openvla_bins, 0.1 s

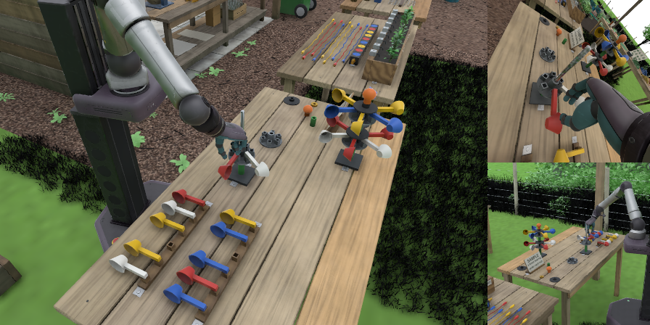R -41 -31 1016, 0 74 67, 80 -40 45, 27, tips 15 26 124, 23 67 125, 6 68 126, -10 41 64, -22 39 59. Base. Camera 827, 2 -75 -66

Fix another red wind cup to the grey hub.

111 138 127 124 122 118 71 128 128 128 128 128 128 128 128 128 128 128 128 128 128 128 128 128 128
